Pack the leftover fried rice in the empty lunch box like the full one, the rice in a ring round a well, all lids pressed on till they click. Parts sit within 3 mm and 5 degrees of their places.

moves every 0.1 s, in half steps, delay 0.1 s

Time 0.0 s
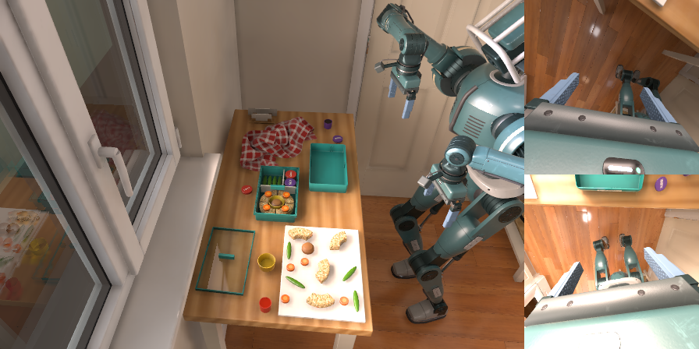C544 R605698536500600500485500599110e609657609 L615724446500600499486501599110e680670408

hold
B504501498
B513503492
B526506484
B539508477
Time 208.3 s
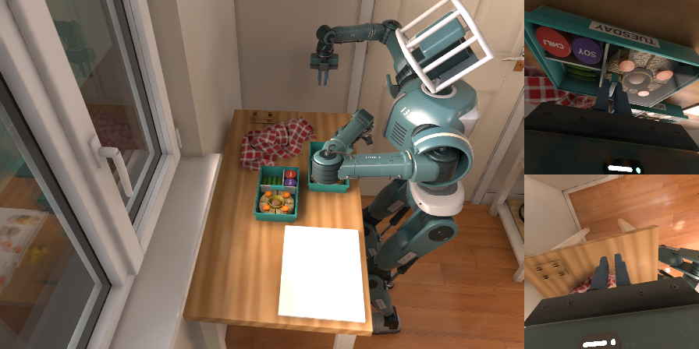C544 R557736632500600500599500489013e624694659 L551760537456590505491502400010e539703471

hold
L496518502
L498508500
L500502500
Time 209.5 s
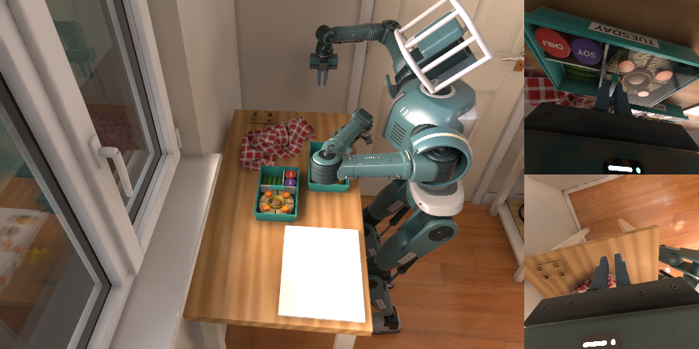C544 R556736632500600500599500489013e624694659 L551760537457590505491501400009e539703471

L500502500500500500508
hold
hold
L500498500
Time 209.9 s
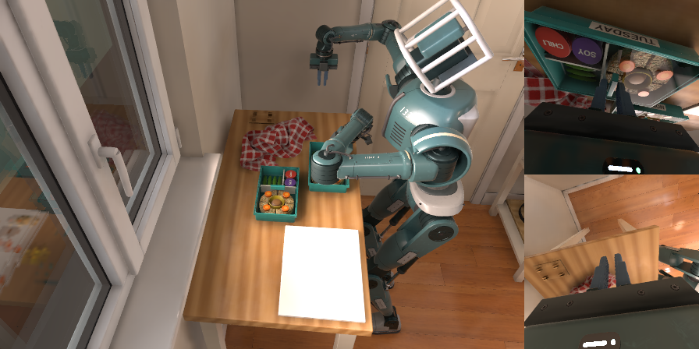C544 R556736632500600500599500489013e624694659 L551760537457590505491501400017e539703471

L500480498
L497460490500500500540
L490452463500500500540
L480454436500500500540
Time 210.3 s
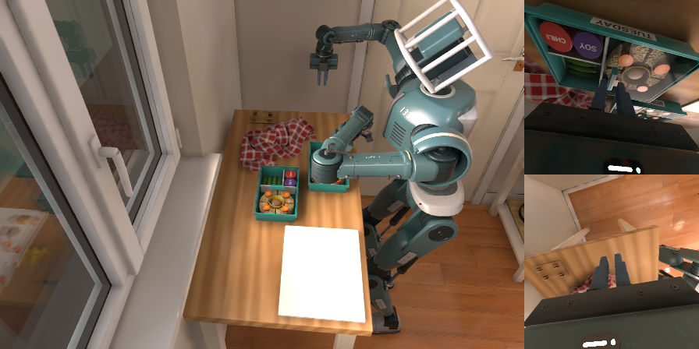C544 R556736632500600500599500489013e624694659 L551756537457590505491501400018e539701469

L472460417500500500533
L469464407e524472382
L468466403
L468466403
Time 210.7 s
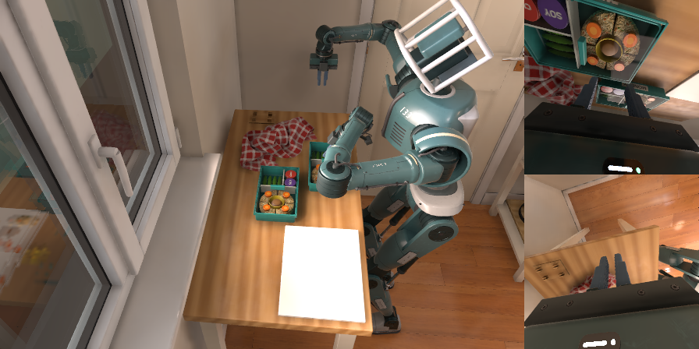C544 R556736632500600500599500489013e624694659 L545745517457590506491502400058e544694441

L470466405
L471468409
L477474428498500500500
L484484452
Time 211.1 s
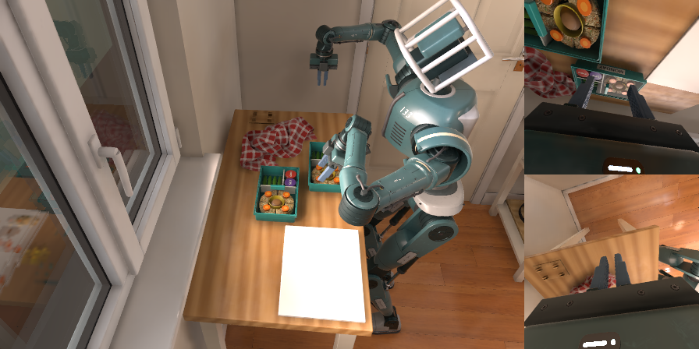C544 R556736632500600500599500489013e624694659 L539739499457590506491502400060e554692422

L491492477
hold
hold
hold
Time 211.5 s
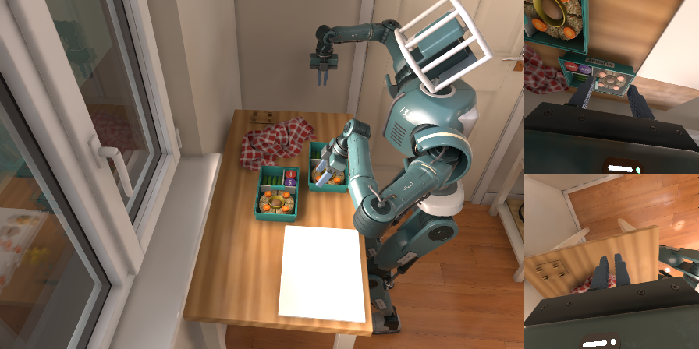C544 R556736632500600500599500489013e624694659 L537736492457590505491501400060e560692415

hold
hold
hold
hold
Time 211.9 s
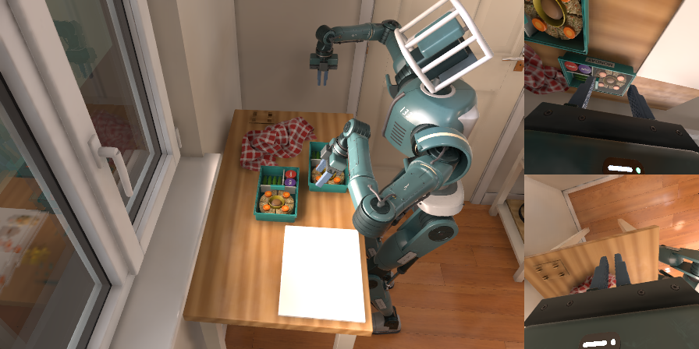C544 R556736632500600500599500489013e624694659 L537736492457590505491501400060e560692415

hold
hold
hold
hold
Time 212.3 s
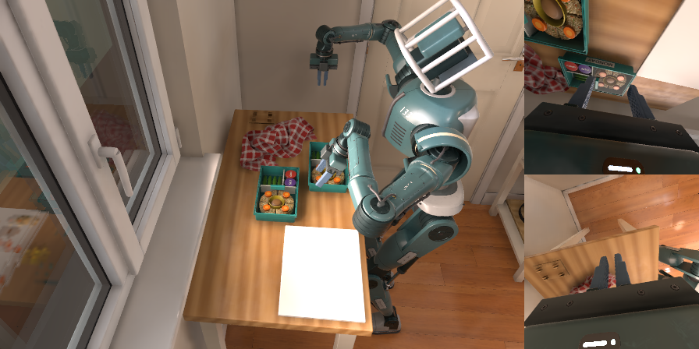C544 R556736632500600500599500489013e624694659 L537736492457590505491501400060e560692415

done
